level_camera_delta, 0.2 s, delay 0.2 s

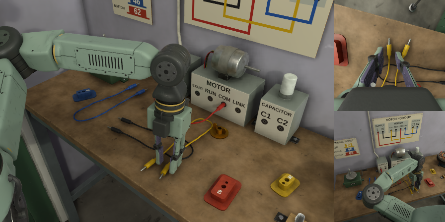R -12 520 485, -5 99 -9, -89 0 46, 30. Base. Camera 549, -2 61 79, 100 3 0

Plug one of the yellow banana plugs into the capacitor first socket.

R501508500500500500500
